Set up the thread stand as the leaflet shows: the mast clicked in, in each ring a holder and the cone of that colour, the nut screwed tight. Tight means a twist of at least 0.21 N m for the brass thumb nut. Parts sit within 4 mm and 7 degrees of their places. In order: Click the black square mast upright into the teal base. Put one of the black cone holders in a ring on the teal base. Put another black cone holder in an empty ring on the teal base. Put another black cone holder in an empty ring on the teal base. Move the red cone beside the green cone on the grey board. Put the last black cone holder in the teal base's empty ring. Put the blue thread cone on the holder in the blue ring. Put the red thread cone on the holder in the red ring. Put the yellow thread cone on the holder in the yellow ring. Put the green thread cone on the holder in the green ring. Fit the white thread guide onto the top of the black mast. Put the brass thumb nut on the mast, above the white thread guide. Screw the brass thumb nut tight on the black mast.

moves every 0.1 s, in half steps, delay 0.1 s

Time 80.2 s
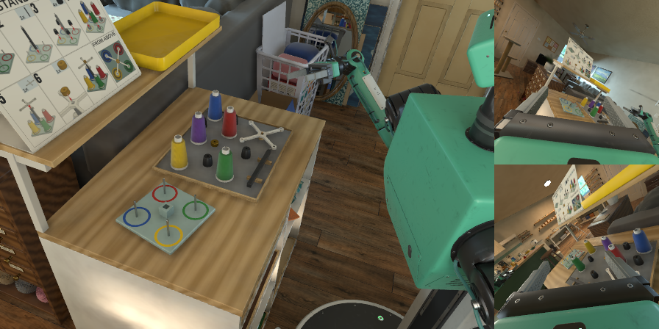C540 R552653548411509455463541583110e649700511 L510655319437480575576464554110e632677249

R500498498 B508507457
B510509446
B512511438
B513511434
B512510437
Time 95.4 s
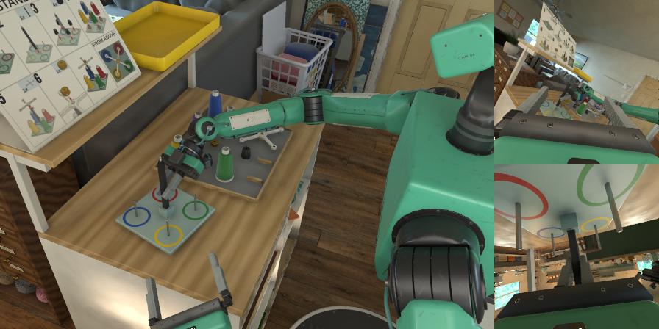C540 R456693443453551428584500445014e566666522 L480654358468480592590464524110e570677250

hold
hold
hold
R498518498
R498508498
R498500498
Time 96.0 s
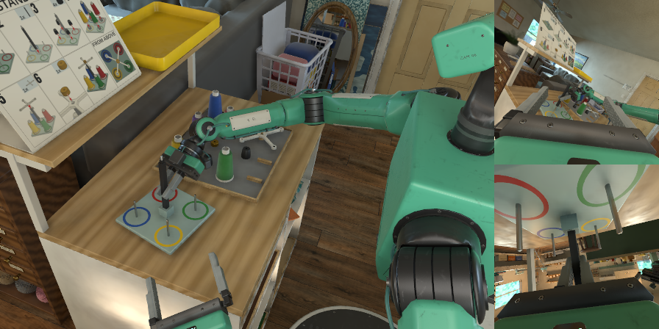C540 R456693443453551428584500445013e565666522 L480655358468480592590464524110e570677250

R498494498
hold
hold
R498494498502500498535
hold
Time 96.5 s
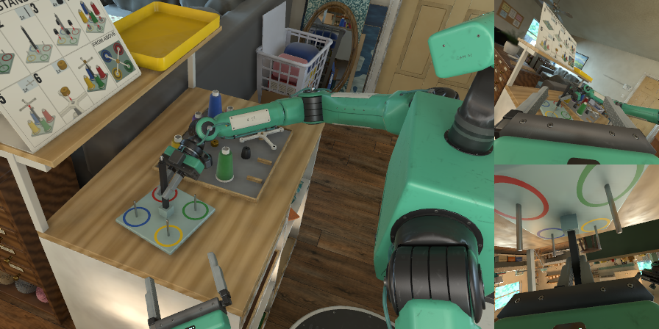C540 R456693443453551428584499445013e566665522 L480655358468480592590464524110e570677250

hold
hold
hold
hold
hold
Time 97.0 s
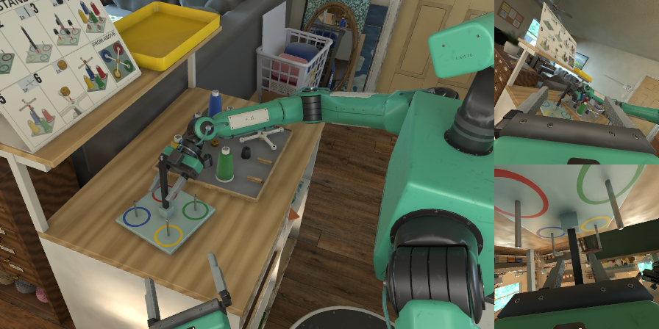C540 R455693443454552428584499445048e565664522 L480655358468480592590464524110e571677250

hold
R508488510502500500500
R517480522506496501500
R527478545520488504500
R534482565536478506500
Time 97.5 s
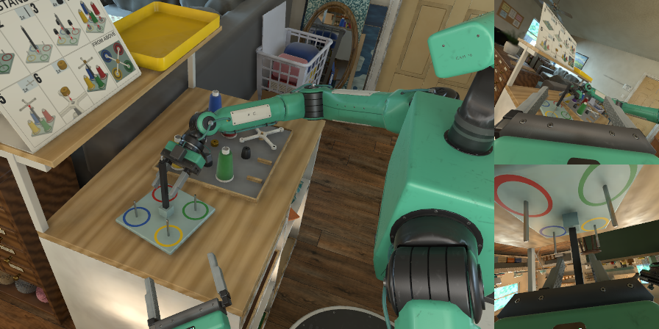C540 R458690446455555430585502447048e566663524 L480655358468480592590464524110e570677250

R535488582548470507500
R534498588552466506500
R533504591554466506500
R533504598556466508495
R537502601556466508500
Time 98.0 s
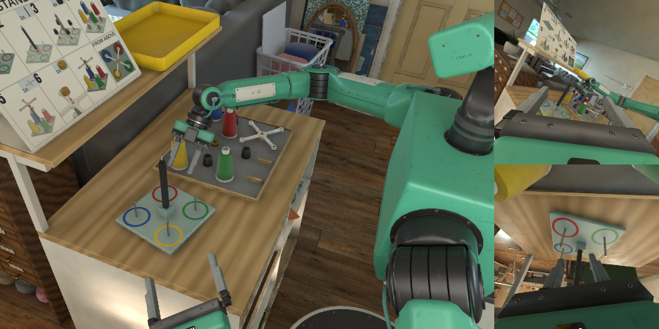C540 R467689469468581451595525481048e569649532 L480655358468480592590464524110e571677250

R541502601556466506500
R545502602556466506500
R553502602556464506500
R562506596556464508500
R572508588556466508500
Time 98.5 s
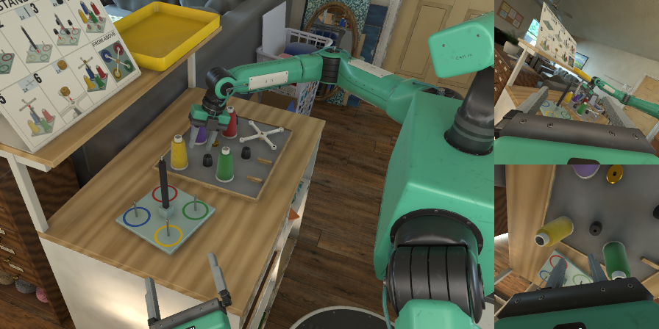C540 R479690497472595489591530527043e578638540 L480655358468480592590464524110e571677250

R587514579556466506500e571474532
R593518568556466506500
R594522556552468508500
R592526545546472506500
R575524533536478506500
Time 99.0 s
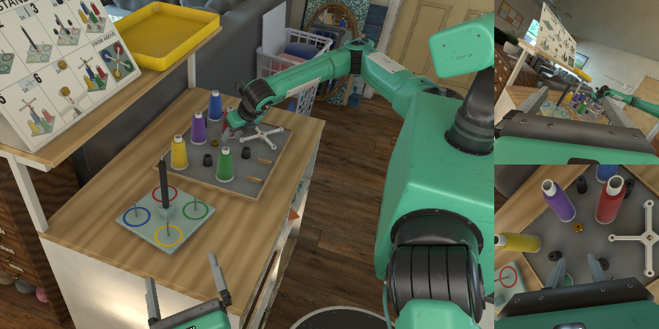C540 R503695516463589527575511565043e599633548 L480655358468480592590464524110e570677250

R553524520524484503500
R528520511514492501500
R516516504
R506506501502500500500
R504500501
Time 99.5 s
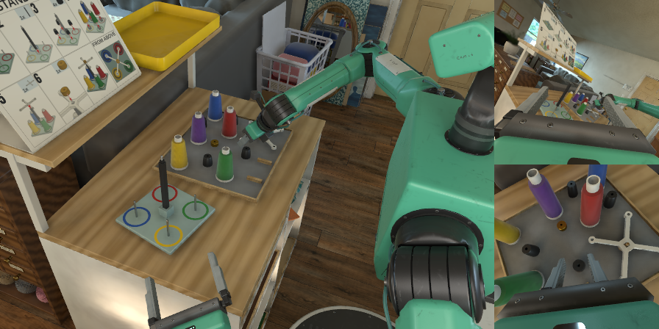C540 R513701520458582538568501574043e610635550 L480655358468480592590464524110e570677250

hold
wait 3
R500498498
R498500498
hold
hold
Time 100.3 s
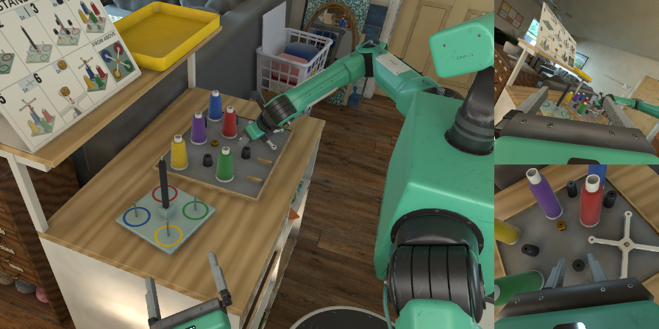C540 R513701520458582538568501574043e610635550 L480655358468480592590464524110e570677250

hold
R502510498
R502526500500498500500
R500540500
R500546500e486510497
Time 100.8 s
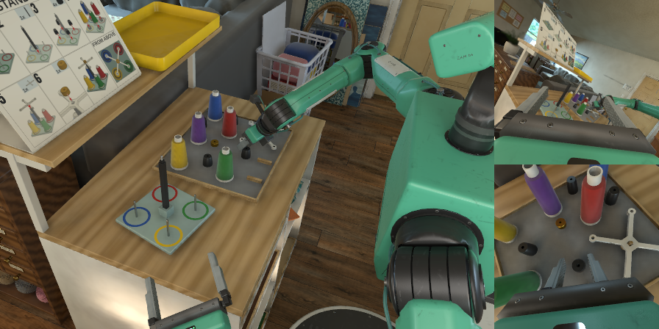C540 R512705520458582538567501574043e610636550 L480655358468480592590464524110e570677250

R502536498e490508498
R502520498
R502508498
R502502500
hold
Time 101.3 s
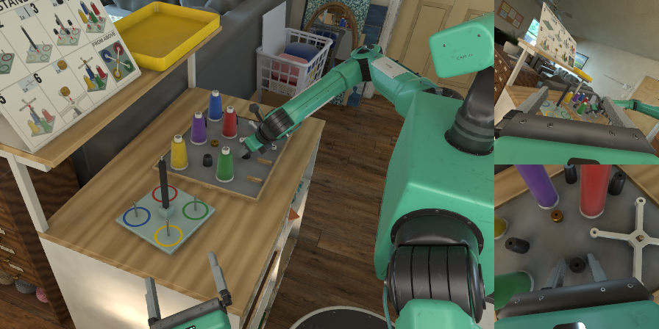C540 R512712520457582537567501574043e608638549 L480655358468480592590464524110e570677250

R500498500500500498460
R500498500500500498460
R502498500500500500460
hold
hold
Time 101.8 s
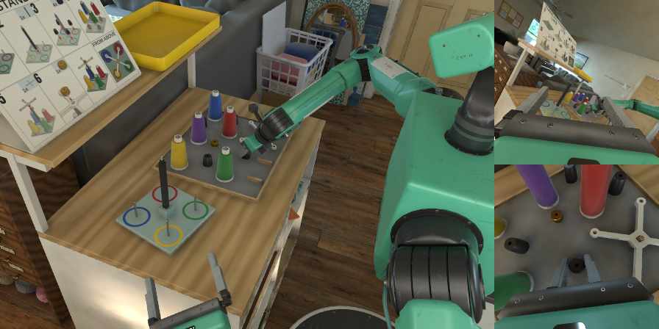C540 R512712520458583537567500574030e608638549 L480655358468480592590464524110e570677250

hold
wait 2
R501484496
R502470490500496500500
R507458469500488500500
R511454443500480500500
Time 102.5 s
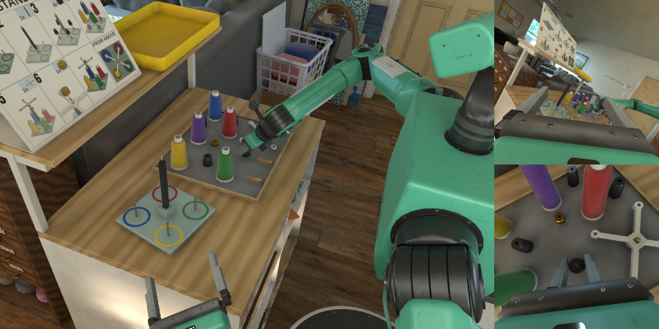C540 R512708518457583536565500576031e608637550 L480655358468480592590464524110e570677250

R510456412500472500500
R503460386500462500500e464490496
R490464373500458500500e439494488
R475468373500458500500e424496483
R460474378498460500500e413498476
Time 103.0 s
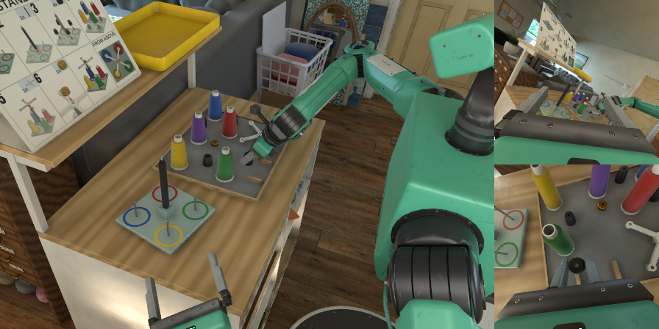C540 R512697490448583522538500592030e601635549 L480654358468480592590464524110e570677250

R446476383498462500500e401496465
R433478387500462500500e397494458
R426478393500464502500e400494451
R421480398498466502500e406492446
R418484401498468502500e411496441
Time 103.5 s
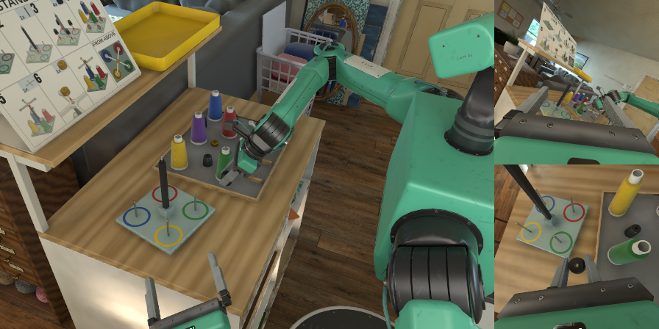C540 R494691459444583502503500600030e574634538 L480655358468480592590464524110e570677250

R415484405500468502500e414494436
R414488409500468500500e419492432
R413490415500470500500e427494432
R417494422500474502500e435498432
R434502440498478502500
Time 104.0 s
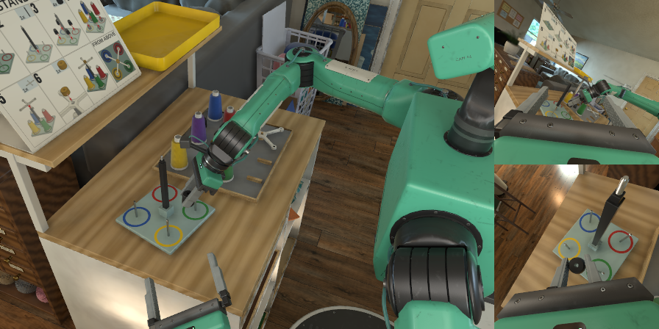C540 R470688434447583486474500597030e551632521 L480655358468480592590464524110e570677250

R454510459498484502500
R472512479500492502500
R489512493500496502500
R498508500
R502502502
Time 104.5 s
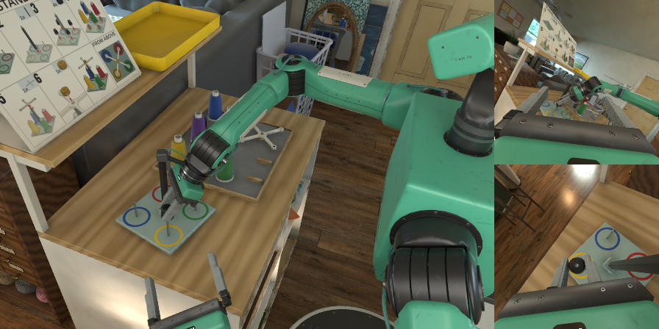C540 R460691425448583479464500593030e543634511 L480655358468480592590464524110e570677250

hold
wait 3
R503498503
hold
R503498503
hold
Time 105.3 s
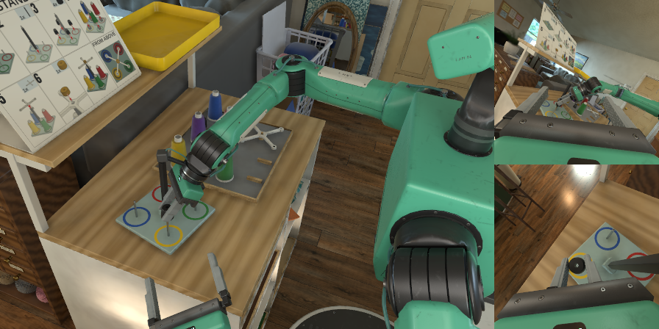C540 R461692425448583479464501593030e543634511 L480655358468480592590464524110e570677250

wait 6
R500506500
R500514500
R500522500
R502528502
R502538502
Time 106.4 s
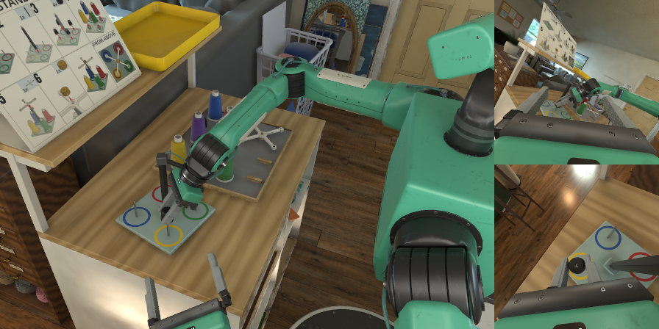C540 R460695425448583479464501593030e543636511 L480655358468480592590464524110e570677250

R504548501
R504552501e498528489
R502548500e498524489
R502534500e498518491
R504520501
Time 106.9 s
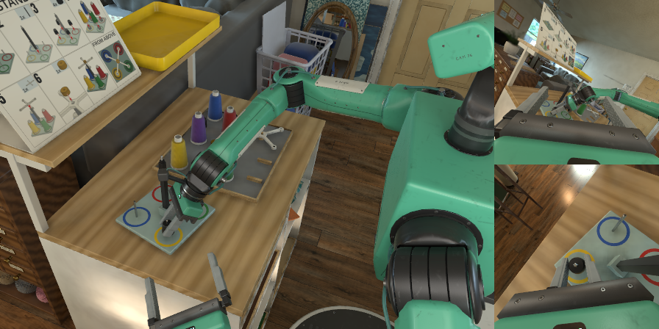C540 R460708425448583479464501593030e544643509 L480655358468480592590464524110e570677250

hold
R502500500
hold
hold
R502498500500500500513
hold
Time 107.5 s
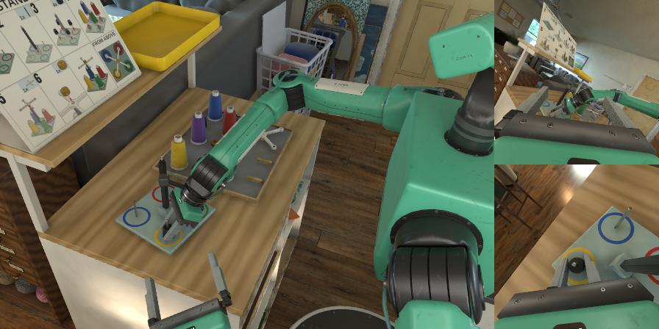C540 R460711425448583479464500593030e544644509 L480655358468480592590464524110e570677250

hold
hold
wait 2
R515488505
R528476512
R544462522
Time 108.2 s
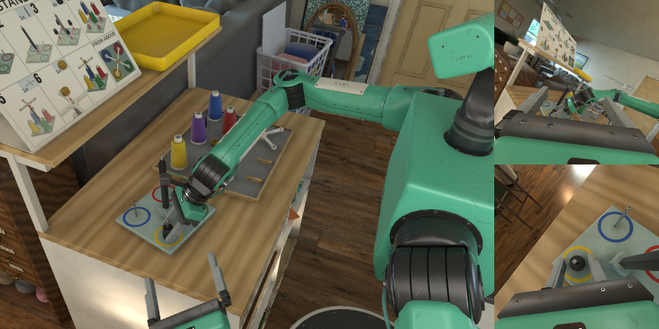C540 R462709426448583479464500593043e544644510 L480655358468480592590464524110e570677250

R560450532500502500500
R574438545
R580430563500502500500e562456571
R580432582500504500500e577452577
R575436595500506500500e591456578
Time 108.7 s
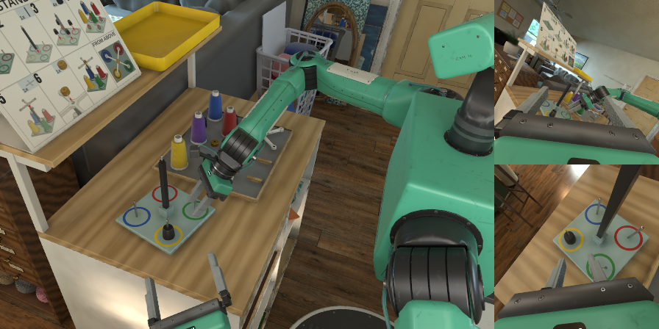C540 R480694438447582480465500594043e556636524 L480655358468480592590464524110e570677250

R564448607500508500500e601466572
R554456617500508502500e610472566
R544464623500508502500e618480559
R536470629500510502500e618482549
R533478628500510502500e614488538
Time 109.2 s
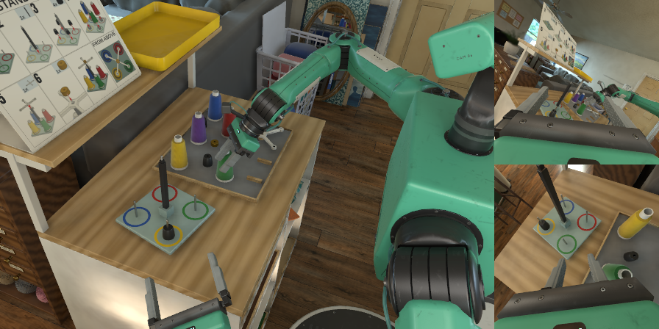C540 R495681469444581484473500596043e585627544 L480654358468480592590464524110e570677250

R530482632500510502500e610492529
R525484633500512502500e604492521
R523488634500512502500e595496515
R521492634500512502500e584500509
R519496635502512502500e575500505
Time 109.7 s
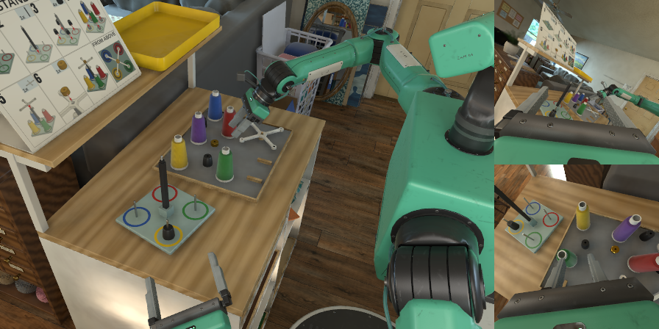C540 R502677505441580490483500598043e615625551 L480654358468480592590464524110e570677250

R517500633502512502500e561502502
R516504631499512504500e549502499
R513508632499514504500
R509514631502514502500
R504524628502514502500
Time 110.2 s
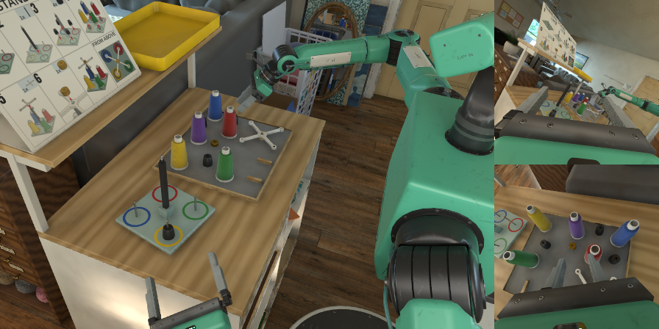C540 R507679542438579496494500600043e632625551 L480654358468480593590464524110e570677250

R496534616501516504500
R488548592501516504500
R480558561501514504500
R475562529500512502500e461512501
R478558507500510502500e461506501
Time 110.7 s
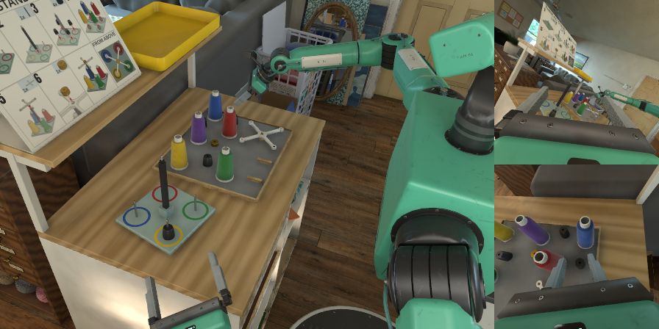C540 R504692568436577505508500600043e629628551 L480654359468480593590464524110e570677250

R486542499e473508500
R495522497
R500510498
hold
R500498498
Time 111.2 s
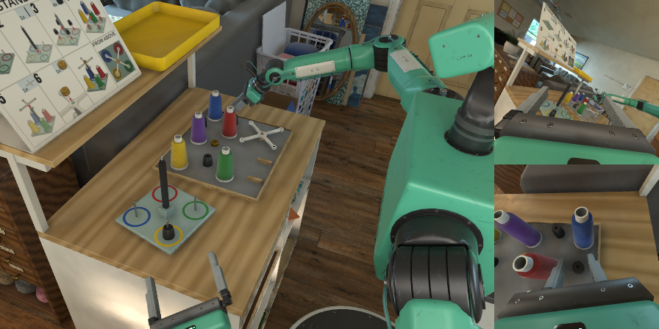C540 R501700568436576507511501599043e624630551 L480654358468480593590464524110e570677250

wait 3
R501498496
hold
R501498496
hold
hold
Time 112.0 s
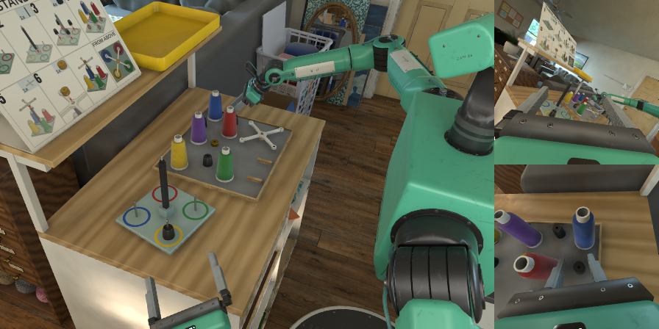C540 R500700568436576507511501599043e624630551 L480655358468480592590464524110e570677250

hold
R500510498
R500526498502500498500
R500540500
R500544498
R502536498
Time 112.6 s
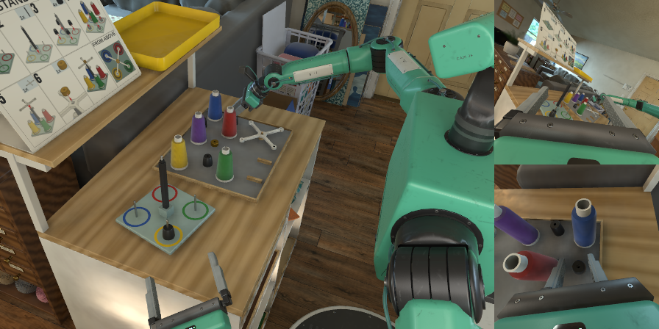C540 R500706568436577507511499599043e622632551 L480655358468480592590464524110e570677250

R502520500
R502508498
hold
hold
R500496498500500500460
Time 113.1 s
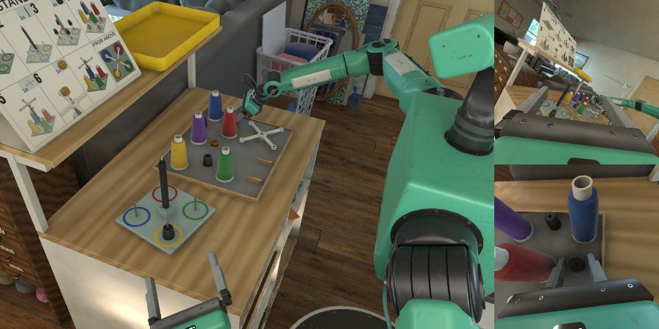C540 R500712567436577507511500599043e620634551 L480654358468480593590464524110e570677250

R500496500500500500460
R502496500500500500460
R502498498500500500490
R502498498500500500490
R500498498500500500490
hold
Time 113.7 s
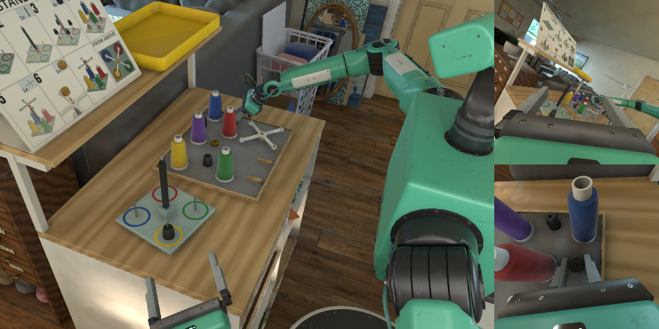C540 R500711568436577507511500599030e620634551 L480654358468480592590464524110e570677250

hold
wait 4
R502482498
R506464499
R519436496500498500500
R533414491500494500500
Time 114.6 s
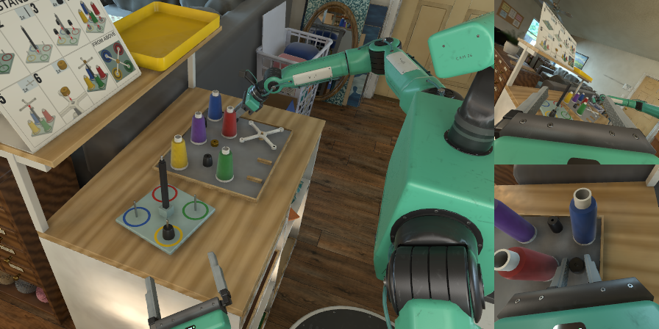C540 R501706567436577507511500599030e622633551 L480655359468480593590464524110e570677250

R539404474500492500500
R535412453500492500500
R521422425500490500500
R504438402500488500500e510486500
R489452387500488500500e489488502
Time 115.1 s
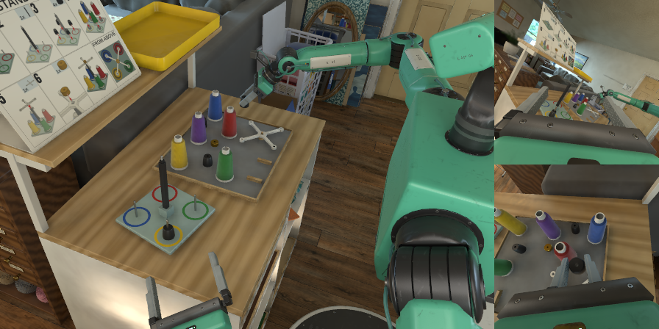C540 R509684555436577503503499600030e635627551 L480654358468480592590464524110e570677250

R479462376498488500500e470490504
R473474373498488500500e454494504
R469482374500488500500e440496503
R465490373500490500500e428498502
R463494375500490500500e416498500
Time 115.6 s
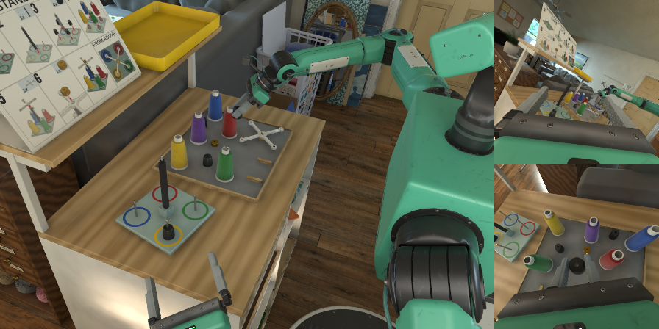C540 R501676521436577496492499600030e626625552 L480655358468480592590464524110e570677250

R460500376500490500500
R459506374500490502500
R460512378500490502500
R460516378498490500500e393510474
R457520380498492500500e387506464
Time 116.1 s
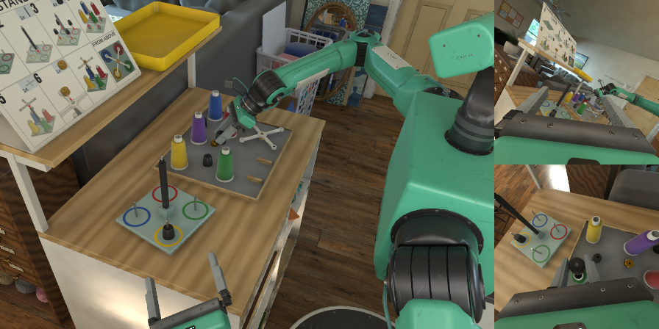C540 R489678487437577490483499599030e601626549 L480655358468480592590464524110e570677250

R457526382500492500500
R459532384500492500500
R463532393500492502500e404528445
R472532416500494502500e428526455
R481528440500494502500e449520464
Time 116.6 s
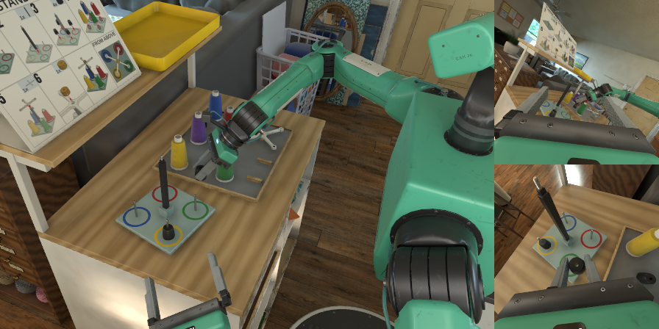C540 R477686456438577485476500597030e572631537 L480655358468480592590464524110e570677250

R491524467
R499516487
R503508497
hold
R502498500
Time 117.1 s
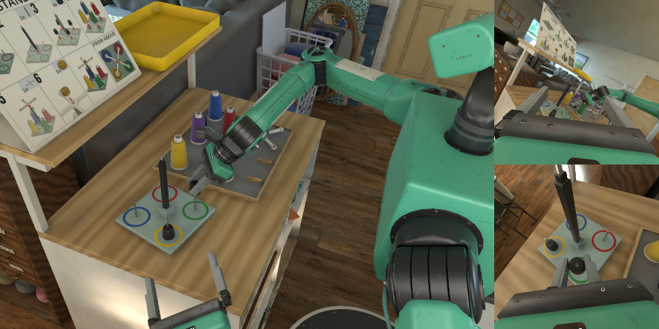C540 R475691450438576484474500597030e565635532 L480655358468480592590464524110e570677250

hold
hold
hold
R503498503
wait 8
R502508500500500498500
R504516501
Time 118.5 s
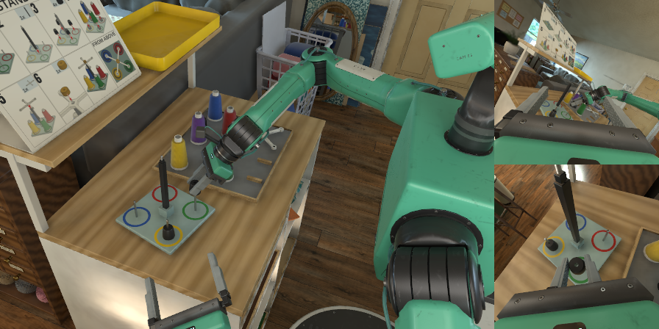C540 R475691450438576484474500597030e565635532 L480655358468480592590464524110e570677250

R504522501
R502528500
R502540500
R502550500
R502550500e499526494
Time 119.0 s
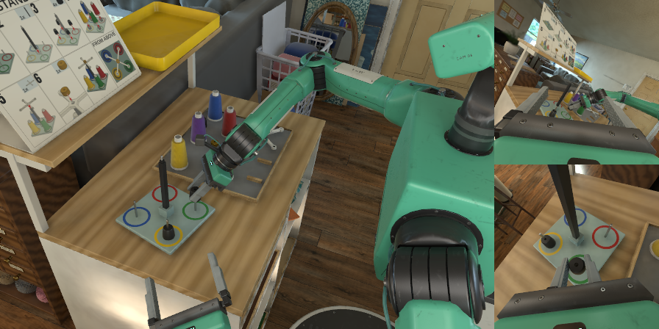C540 R475699450439577484474500597030e565640531 L480655358468480592590464524110e570677250

R504546501e499524494
R503534503e501518496
R503520503
R502506500
hold
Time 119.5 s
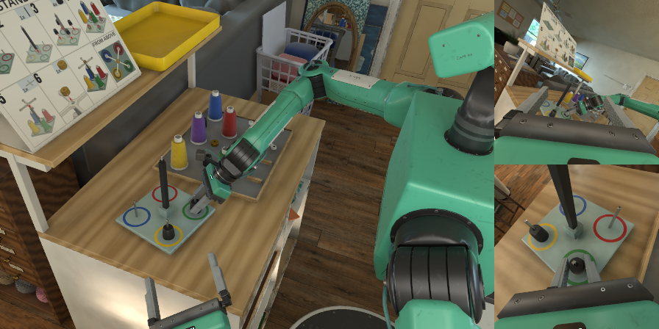C540 R475710450438577484474500597030e565646530 L480655358468480592590464524110e570677250

hold
R502502500500500500513
hold
hold
hold
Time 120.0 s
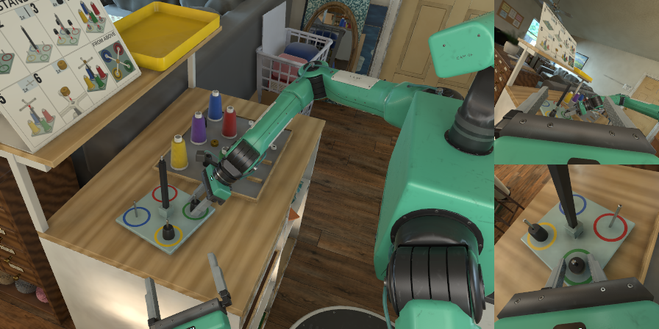C540 R475711450438577484474500597043e565646530 L480655358468480592590464524110e570677250

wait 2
R514488503
R529478509
R545460518498498500500
R553448528498496500500
R548440544500492502500e556450543
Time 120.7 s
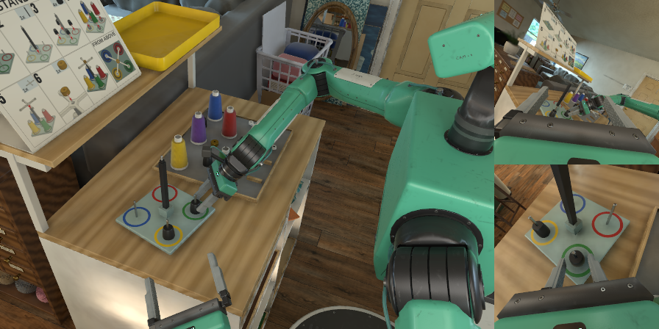C540 R481706452438577483474500596043e569644533 L480655358468480592590464524110e571677250

R530440558500486502500e562446543
R503444577498482502500e561444536
R483450593498478502500
R472458598497476503500
R467470599499478504500
